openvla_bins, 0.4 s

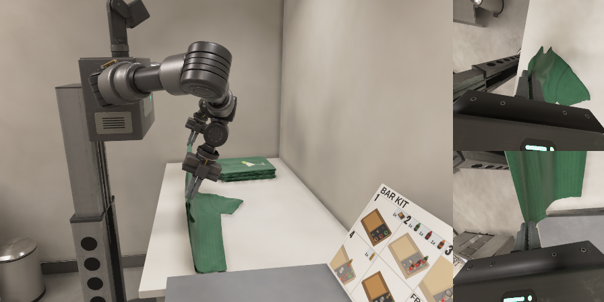R -112 134 977, -40 89 21, 91 36 21, 4. L -181 -36 1577, -40 89 21, 91 36 21, 5. Base. Camera 1470, -2 -96 -27

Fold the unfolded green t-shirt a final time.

132 130 129 127 128 129 3 132 130 128 127 128 129 15 128 128 128
